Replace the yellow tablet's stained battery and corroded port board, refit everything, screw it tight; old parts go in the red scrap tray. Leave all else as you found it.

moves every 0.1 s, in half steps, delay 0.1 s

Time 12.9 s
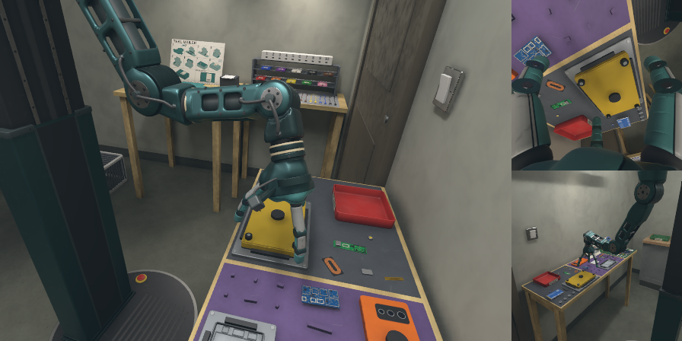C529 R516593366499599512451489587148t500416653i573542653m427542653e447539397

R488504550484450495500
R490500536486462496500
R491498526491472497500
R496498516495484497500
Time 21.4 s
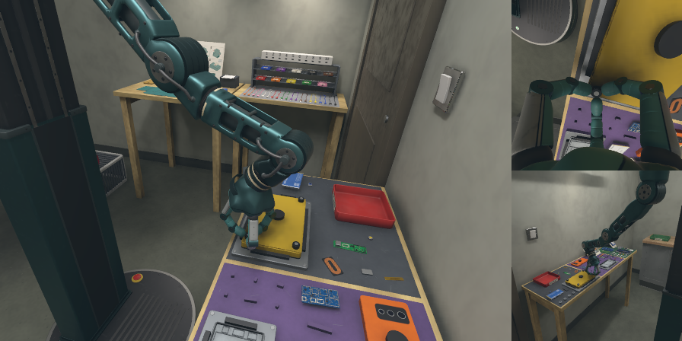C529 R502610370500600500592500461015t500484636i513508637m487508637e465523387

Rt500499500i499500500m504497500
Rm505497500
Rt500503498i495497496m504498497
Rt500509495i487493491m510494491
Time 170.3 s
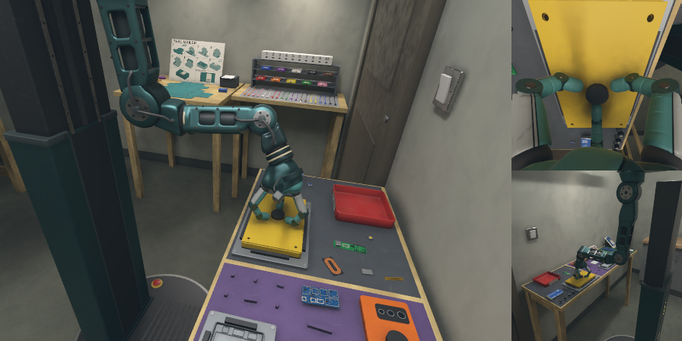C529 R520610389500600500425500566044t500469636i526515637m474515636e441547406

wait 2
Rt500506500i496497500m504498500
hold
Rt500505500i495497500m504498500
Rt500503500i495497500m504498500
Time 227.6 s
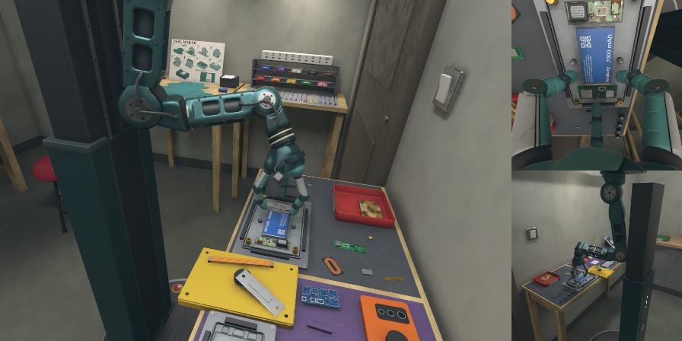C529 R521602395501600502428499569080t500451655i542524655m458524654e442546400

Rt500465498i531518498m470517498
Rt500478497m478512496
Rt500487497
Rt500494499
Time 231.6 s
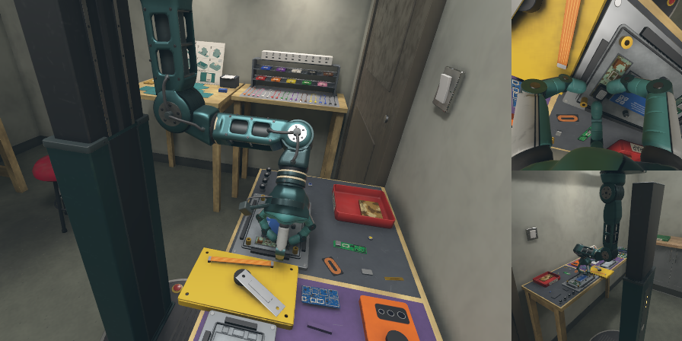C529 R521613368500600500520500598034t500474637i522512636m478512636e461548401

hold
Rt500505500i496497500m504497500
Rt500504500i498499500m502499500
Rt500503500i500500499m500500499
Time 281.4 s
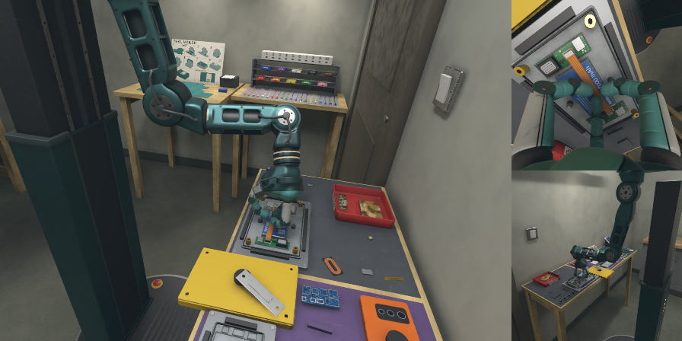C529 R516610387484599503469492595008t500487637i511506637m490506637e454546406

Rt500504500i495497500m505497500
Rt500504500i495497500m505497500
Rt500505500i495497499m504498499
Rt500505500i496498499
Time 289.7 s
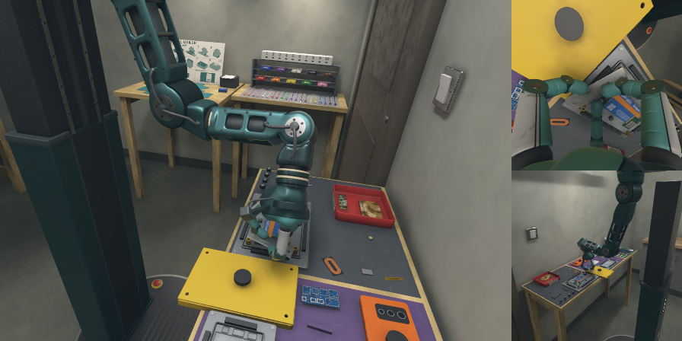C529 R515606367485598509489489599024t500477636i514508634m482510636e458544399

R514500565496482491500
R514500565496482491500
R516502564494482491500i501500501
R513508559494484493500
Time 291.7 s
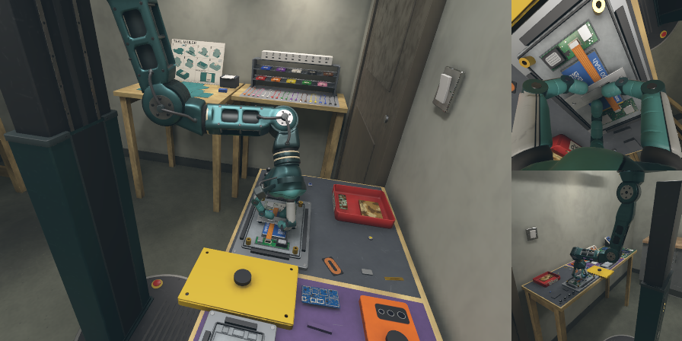C529 R519612388493600499470499595024t500477636i515508633m482510636e453546406

Ri501499501m503497499
Ri501499501m503497499
R498504500i501499501m503497499
R498502500i501499501m503497499
R498498500i501499501m503497498
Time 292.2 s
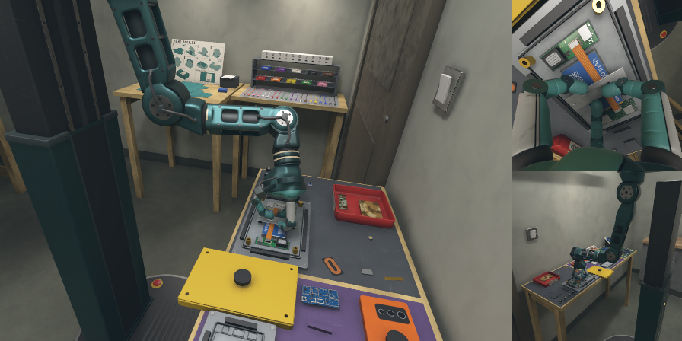C529 R519612388493600499470499595024t500477636i515508634m482510636e453546406

R498496500i501499501m503497498
Ri501499500m503497498
R500498498500498500500i501499500m503497498
R500502498i501499500m503497498
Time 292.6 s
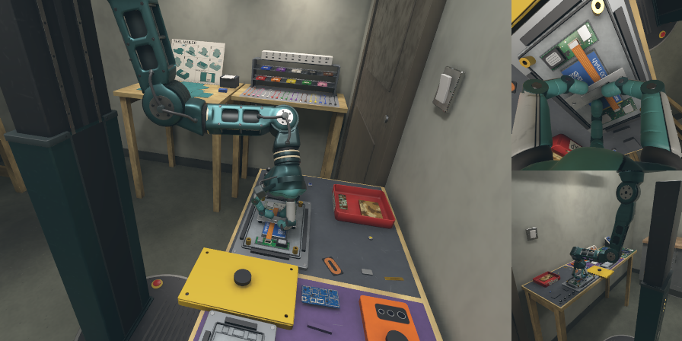C529 R519611388492600499470498595024t500477636i515508634m482510636e453546406

R500506498i501499501m503497498
R500508500i501499501m503497498
R500506500i501499501m503497498
Ri501499500m503497498
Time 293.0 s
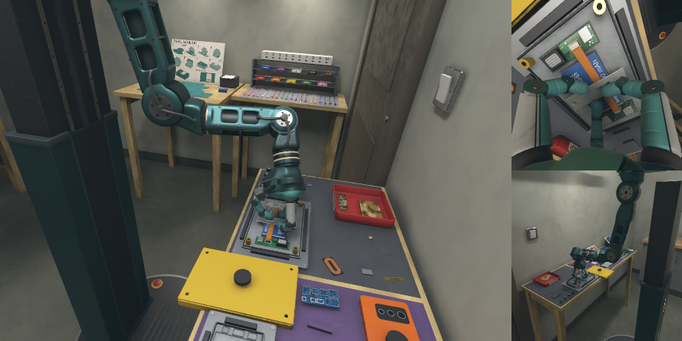C529 R519612388492600499469498595024t500477636i515508634m482510637e453546406

R500502500i501499500m503497498
Ri501499500m503497498
Ri501499500m503497498
Rt500503498i501499500m502498498
Rt500501499m501499499
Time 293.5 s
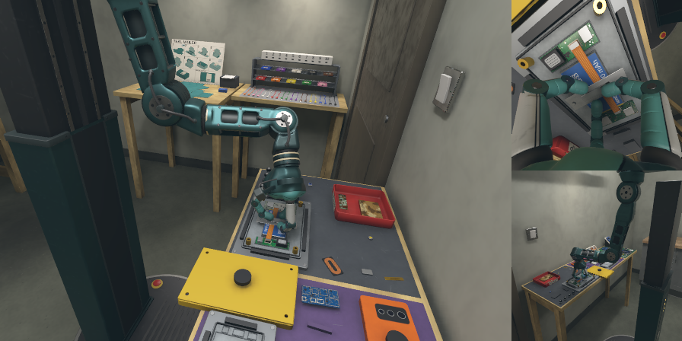C529 R519612388493600499469498595024t500477636i515509634m482510636e453546406

Rt500499500m499500500
Rt500498500i501501500m499501500
Rt500497500i502501500m498501500
Rt500497500i503502500m497502500
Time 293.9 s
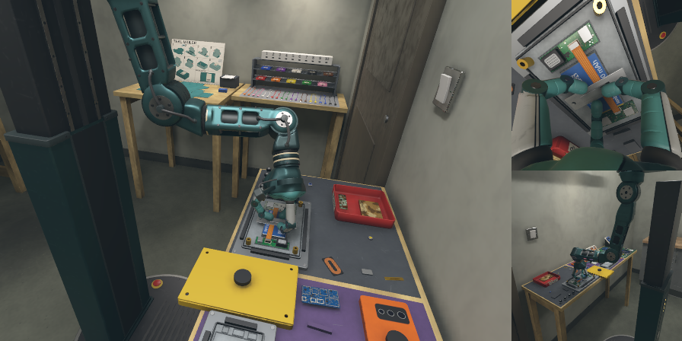C529 R519613388492600499469498595026t500475636i515509634m481511636e453546406

Rt500495500i508504501m494504501
Rt500494500i510506502m491505501
Rm491505501
Rt500498500i506503502m492504501
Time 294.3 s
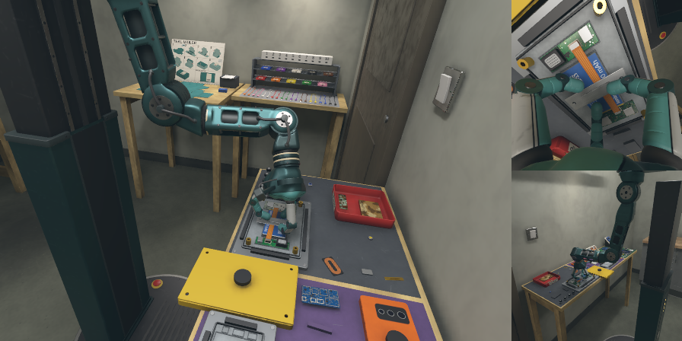C529 R519612388493600499469498595042t500469636i524514635m474515636e453546406

Ri504503502
R500498500i504502502
R500492500t500501500i504502502
R500484500499500496500i501500501m500500501
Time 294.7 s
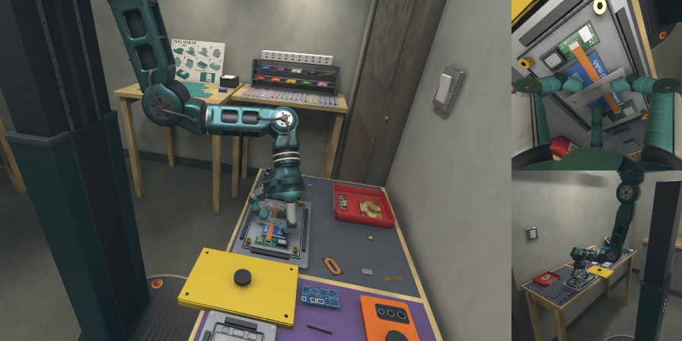C529 R519612388493600499469498595049t500469636i528516637m470518637e453546406

R498478500500500492500i499499500m503498500
R498478500502500489500
R498482500502500489500
R500490500
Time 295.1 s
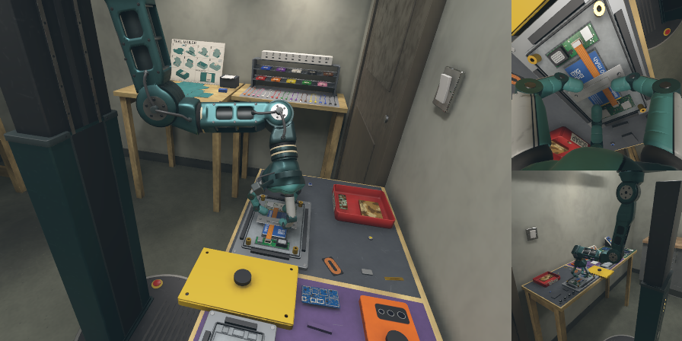C529 R519607388500600500469500595046t500470636i527516637m472516637e448547406

Rm501499500
hold
hold
R500488500
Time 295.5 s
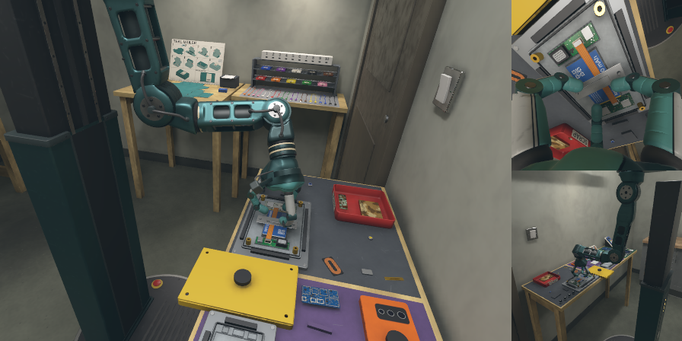C529 R519607388500600500469500595045t500469636i527516637m473515637e448547406

R498478500
R498482498500502500500
R494492491500506500500
R488498474500518500500
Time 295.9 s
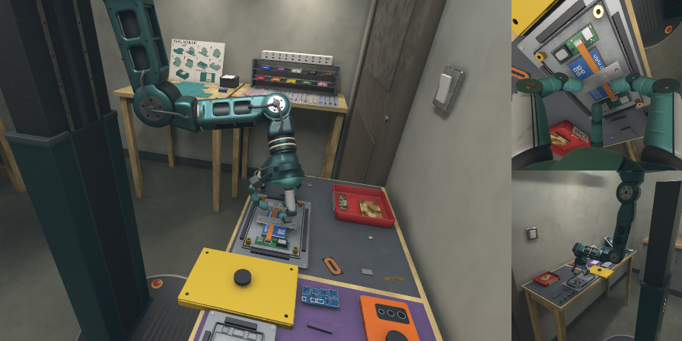C529 R519604387500600500471500596045t500469636i527516637m473515637e448547406

R482500455500530500500
R476500444500536500500
R473500442500538500500
R473500442498540500500
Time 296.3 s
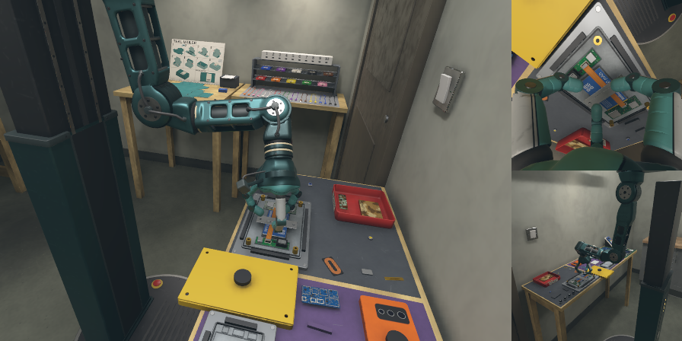C529 R514604377500600501495499600045t500469636i527516637m473515637e448547404

R475500442498540500500
R475500442500538502500
R475500442500538502500
R475500442498538500500
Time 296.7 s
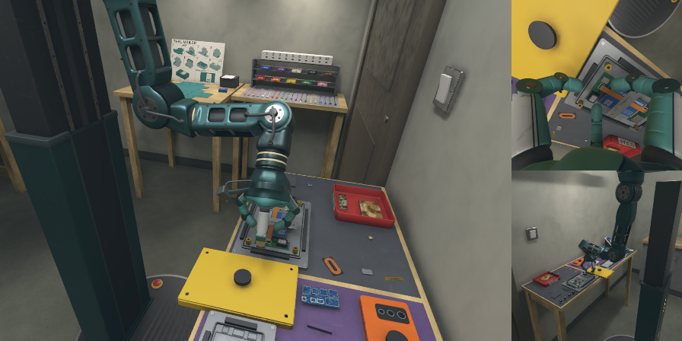C529 R509604364500600501523499597045t500469636i527516637m473515637e450546402

R476500444498540500500
R474500444500540500500
R473498442500538500500
R475500442498538500500
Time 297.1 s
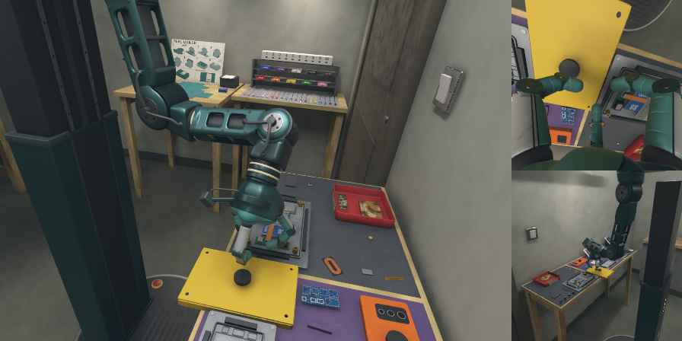C529 R503604353500600501549499587045t500469636i527516637m473515637e453545398

R476502446498536502500
R483516461500526502500
R489526478500516500500
R496522491
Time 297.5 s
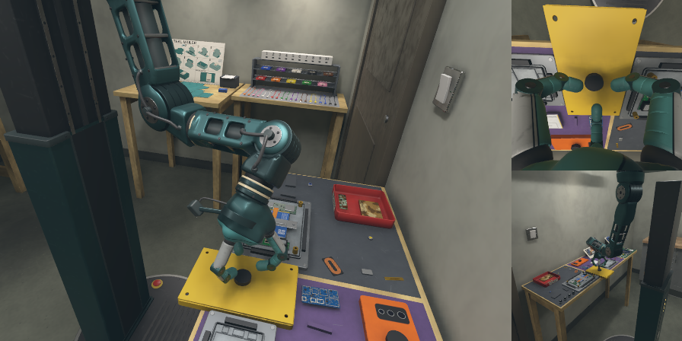C529 R500607344500600501566500576045t500469636i527516637m473515637e456544393

hold
hold
hold
hold
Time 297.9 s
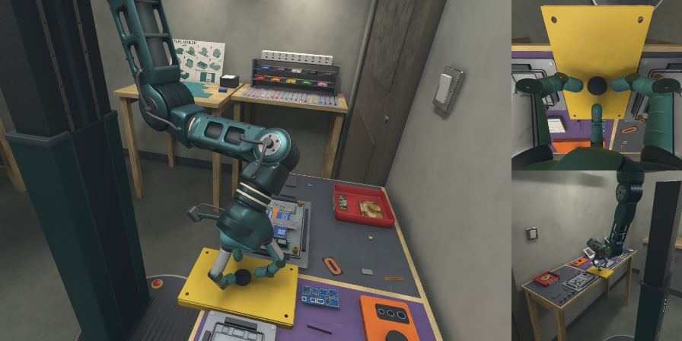C529 R500608344500600500566500575045t500469636i527516637m473515637e456544393

R500514500
R500528500
R500532500
R502524500
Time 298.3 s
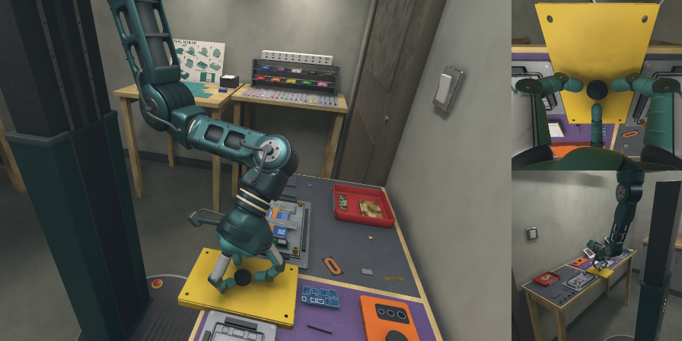C529 R500612344500600500566500575045t500469636i527516637m473515637e457544393

R502512500
hold
hold
Rt500504500i497498500m503498500
Rt500506500i495497500m505497500
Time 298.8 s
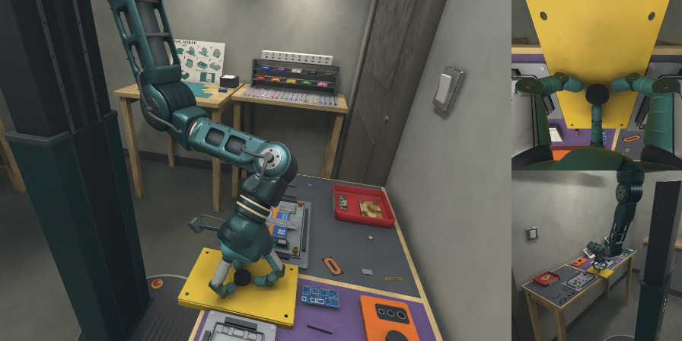C529 R500614343500600500566500575044t500470636i527515637m474515637e457544392

hold
Rt500504501i495497500m505497500
Ri495497500m505497500
Rt500503500i495497500m505497500
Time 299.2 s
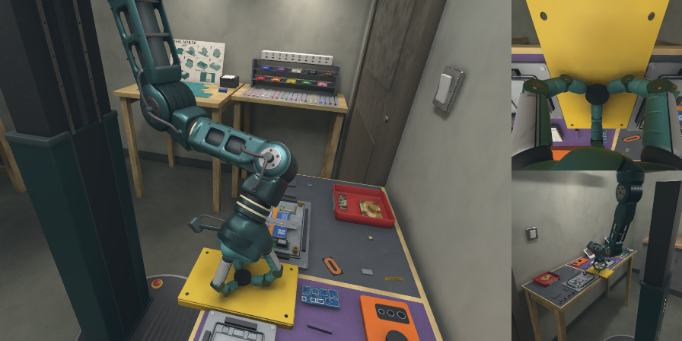C529 R500614344500600500566500575031t500476637i521512637m479512637e457544392

Rt500500499i497498498m503498498
Rt500505495i491495493m509495493
Rt500510492i485491488m515491488
R500500500t500511493i483490488m516490488
Ri484491489
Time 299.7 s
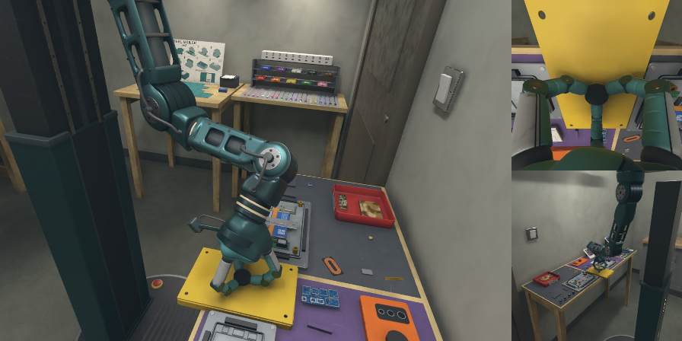C529 R500614344500600500566500575028t500478635i519511635m481511635e457544392

R500494500t500510495i485491490
R500484500
R500464502
R501446504500496500500
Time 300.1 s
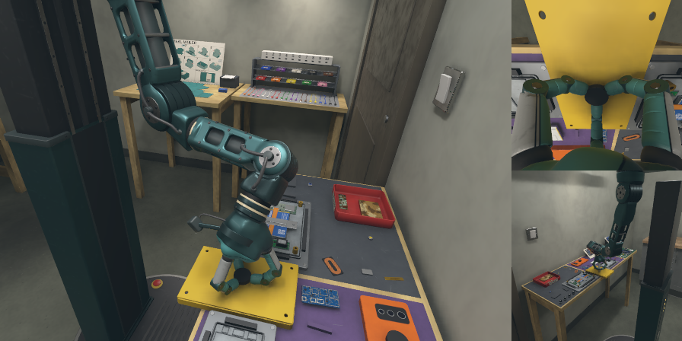C529 R500612344500600500566500575027t500478635i519511635m481511635e457544393

R505450515500484500500
R511466530500472502500
R516484537500464502500
R519494539500462500500
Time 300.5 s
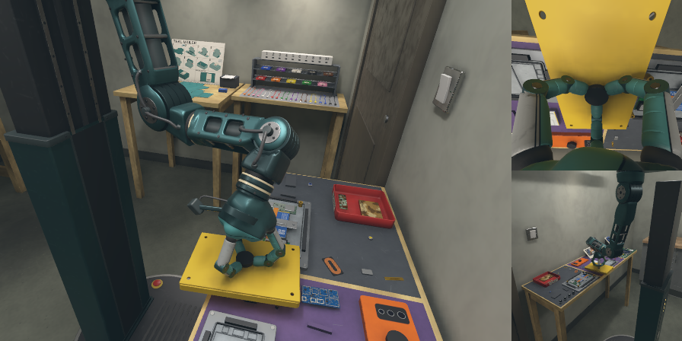C529 R501603348499600500555500583027t500478635i519511635m481511635e454545396

R519498539500460500500
R517500541500460500500
R517500541500460500500
R517500539500462500500
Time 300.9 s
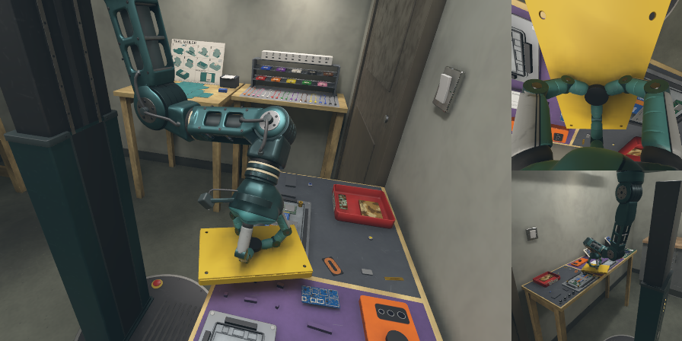C529 R506603357499600500526501597027t500478635i519511635m481511635e450546400

R519498539502462498500
R517500539502462498500
R517500539500460500500
R517500539500460500500
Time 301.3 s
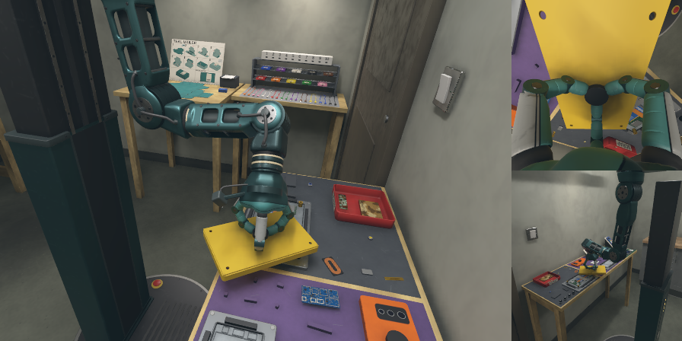C529 R509603364500600500501500600027t500478635i519511635m481511635e446547403

R517500541500462500500
R517500541502462500500
R517498539502460500500
R517498539500460500500
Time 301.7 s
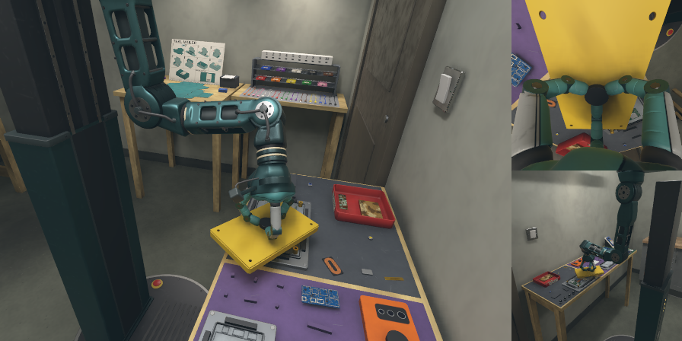C529 R513603374499600500469500595027t500478635i519511635m481511635e443547405

R519500539500462500500
R519500539502462500500
R517500539502462500500
R517498539500462498500
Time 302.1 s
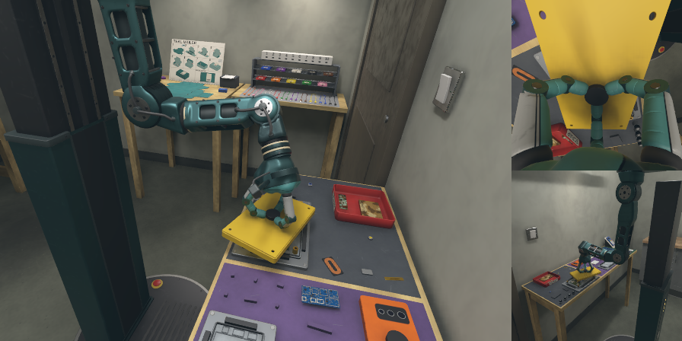C529 R517603382499600500444500583027t500478635i519511635m481511635e442547406

R517500539500460498500
R516502537500464500500i485491490m515490489
R509512525502476500500i485491490m515490489
R504522511502490500500i485491490m515490489
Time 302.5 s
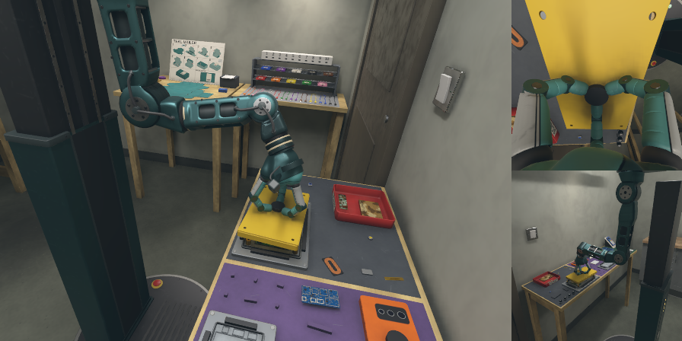C529 R520604389500600499426500567027t500478635i519511635m481511635e441547406

R500524502i485491490m515490489
R502516500i485490490m515490489
Ri485490490m515490489
Ri486490490m515489489
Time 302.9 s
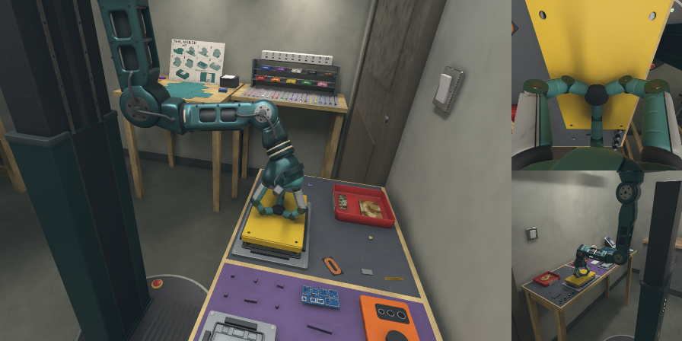C529 R520608390500600500425500566027t500478635i519511635m481511635e441547406

Ri486490490m515489489
Ri486490490m515489489
R498502500i486490490m515489489
R498506500500498498500i486490490m515489489
R498512500i486490490m515489489
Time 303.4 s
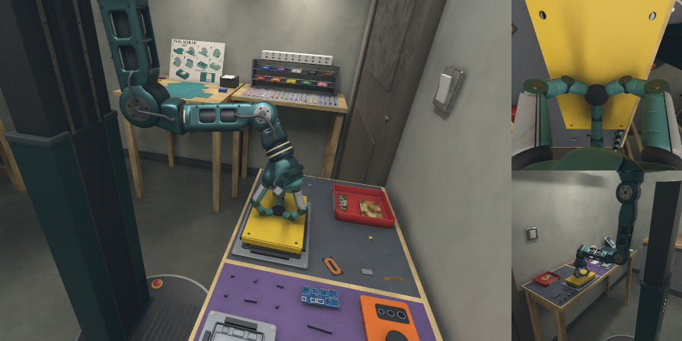C529 R520608390500600500425500566027t500478635i519511635m481511635e440548406

R498512500i486490490m515489489
R500508500500500498500i486490490m515489489
R500506500i486490490m515489489
R500506500i486490490m515489489
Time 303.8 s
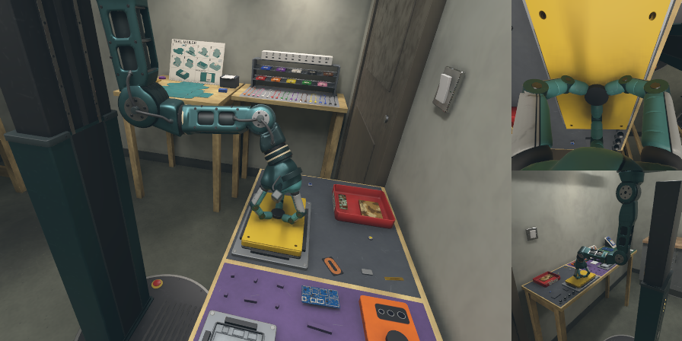C529 R520610390501600499425501566027t500478635i519511635m481511635e440548406

R500504500i486490490m515489489
Ri486490490m515489489
Ri486490490m515489489
Ri486490490m515489489
Rt500508496i489492493m511491492
Rt500503499i496497498m504497498
Rt500499500i500500501m500500501
R500502500t500499500i501500500m499500500
Rt500498499i501501499m499501499
Rt500498499i502501499m499501499
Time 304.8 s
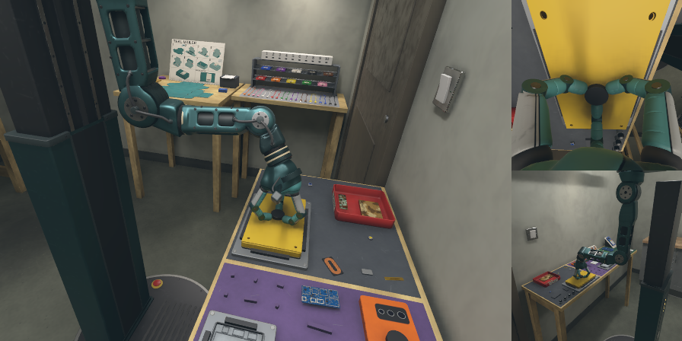C529 R520611390501600499425502566031t500476636i521512636m479512636e440548406

Rt500495500i504502500m496502500
Rt500496501i504502501m495503501
Ri504502501
Ri503502501
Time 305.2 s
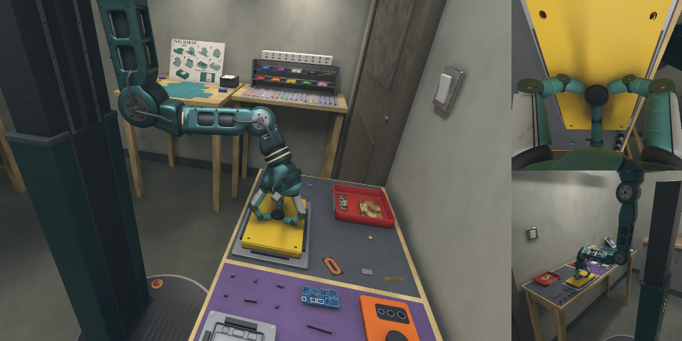C529 R520611390501600499425501566039t500471636i524514635m476514636e440548406

R500498500i503502501m498501501
R500486500m498501501
R499470506i501501501m499500501
R499464535500492500500i499500500
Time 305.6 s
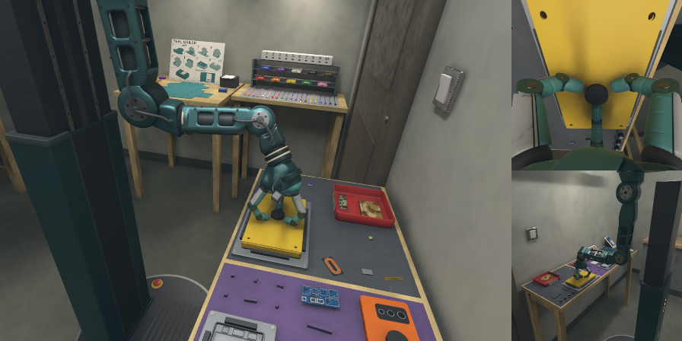C529 R520609390501600499425501566044t500471636i527515636m474515637e440548406

R498466566500486500500m501499500
R495480593500480502500
R496492607500476502500
R498500613500476502500
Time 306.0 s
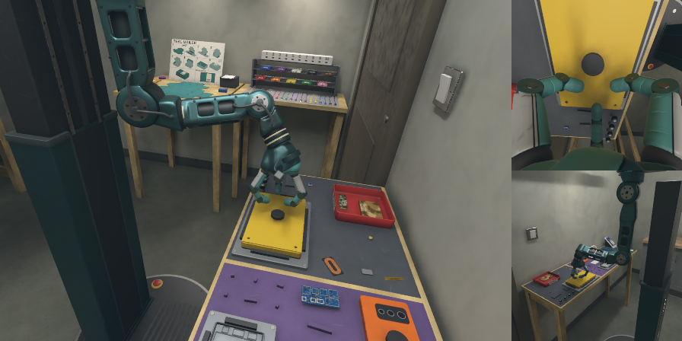C529 R519603407501600499417501555043t500471636i526515636m474515637e439548407

R498500615500476502500
R498500615502476500500
R496500613502474500500
R496500613502474502500
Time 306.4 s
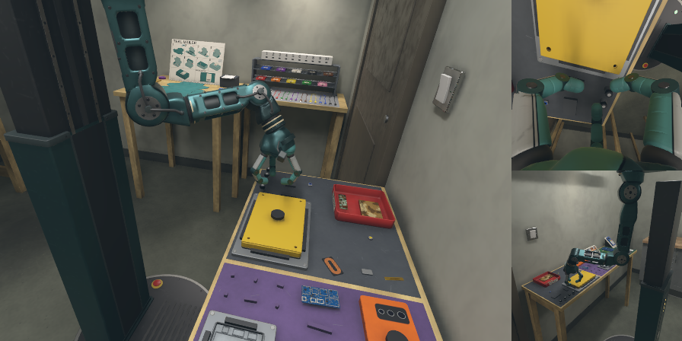C529 R518603428501600499409501542042t500471636i526515636m475515637e442547410

R498502613502476502500
R497504611502476502500
R498510603502478502500
R499524570502486502500
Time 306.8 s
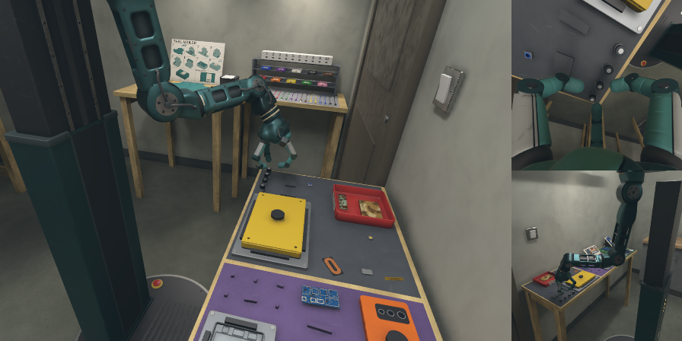C529 R518604454500600499403500523042t500471636i526515636m475515637e449546417

R499536535502492500500
R498528511
hold
hold
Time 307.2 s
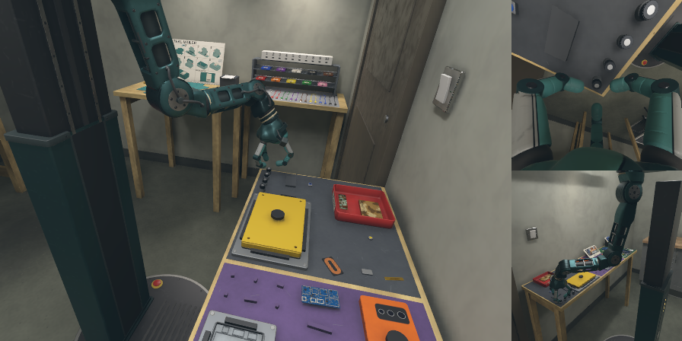C529 R517609459500600500402500520042t500471636i526515636m475515637e450545419

hold
R502514500t500503501i498499500m503498500
R502526500t500505501i496498500m505497500
R500528500i496498500
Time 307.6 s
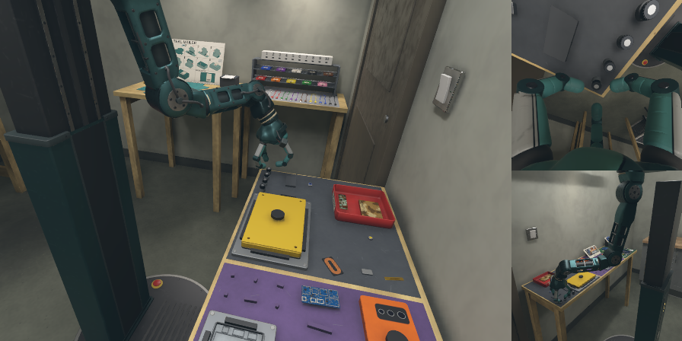C529 R517612459500600500402500520038t500473637i524514636m477513637e451545419

R500520500t500504500i496498500m505497500
R500512500t500503500i496498500
Rt500503500i496498500
Rt500500499i498499499m502499499
